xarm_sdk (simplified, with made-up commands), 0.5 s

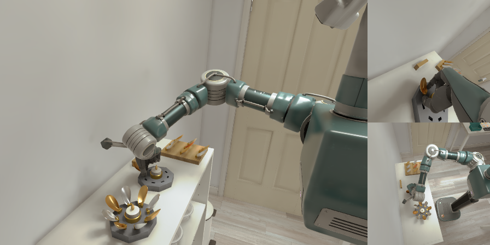R 573 -69 38, 3 -13 -99, 38 -91 13, 10, tips 14 29 123, 15 64 125, 7 45 63, -10 43 56, -22 42 51. Camera 192 500 490, 37 -86 -36, -91 -41 6
arm.set_servo_cartesian([572.5, -68.9, 38.4, 172.3, 1.4, 22.5])
arm.set_gripper_position(89)
arm.move_thumb(14.4, 29.3, 123.1)
arm.move_index(15.2, 63.6, 124.7)
arm.move_middle(6.5, 45.1, 63.0)
arm.move_ring(-10.0, 43.4, 55.8)
arm.move_little(-21.6, 41.5, 51.0)

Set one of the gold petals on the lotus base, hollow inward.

arm.set_servo_cartesian([565.2, -67.7, 44.6, 172.3, 1.4, 22.5])
arm.set_gripper_position(121)
arm.move_thumb(13.6, 26.4, 123.7)
arm.move_index(15.4, 63.8, 124.6)
arm.move_middle(6.5, 44.6, 63.2)
arm.move_ring(-10.3, 42.8, 55.9)
arm.move_little(-21.2, 41.5, 51.1)
